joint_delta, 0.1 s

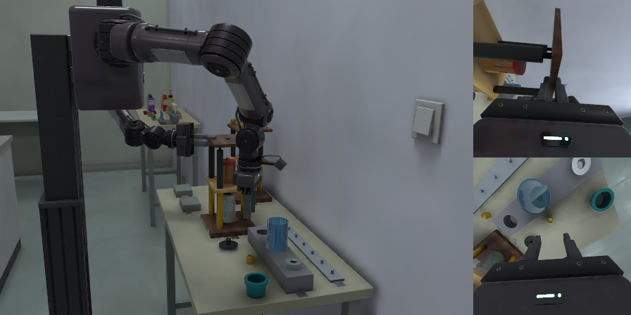R joints 88 49 -123 106 -57 -11 -6, 404 -234 163, 0 -1 -100, -49 -87 0, 45. L joints -16 51 -62 125 43 9 -73, 362 61 309, 87 -50 0, 0 0 100, 10. Torso joints 860. Base. Camera 56 -1367 602, 26 94 -23, 97 -26 1

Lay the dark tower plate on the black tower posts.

L501492499479499515506490 B500500500
